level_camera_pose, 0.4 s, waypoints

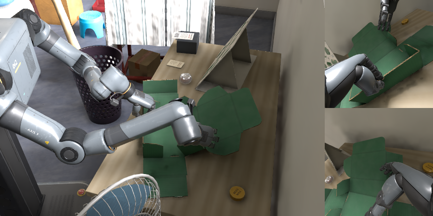R 100 794 823, -30 59 75, 91 42 3, 96, tips 17 -22 117, 30 116 117, 6 117 119, -19 117 116. L -79 853 939, 0 100 -1, -100 0 -5, 0, tips 16 -31 122, 23 -44 122, 6 -45 122, -13 -48 121. Base. Camera 926, -1 64 76, 100 2 0
R525699456470559575591542503096t500500500i500500500m500500500r500500500 L480713485500600499400500495000t500500500i500500500m500500500r500500500 B500500500

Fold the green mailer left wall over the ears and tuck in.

R515703455471559576591541503096t500499499i500499500m500499500 L481716485500600500400500495000t503475491i499512494m500503498
